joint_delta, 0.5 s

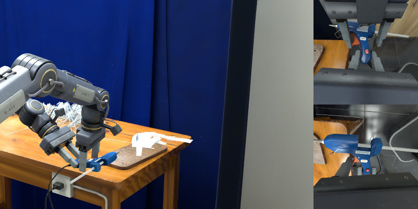R joints -46 85 -5 43 -1 62 82, 465 273 81, -6 15 -99, -59 -80 -9, 69. L joints 88 57 57 118 -17 12 -92, 433 298 77, 60 -53 -59, -71 -70 -9, 28. Torso joints 512. Camera 245 -1265 717, 26 93 -27, 96 -26 3

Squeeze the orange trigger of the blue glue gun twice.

R501499501504501507499437 L501499499499502484504472
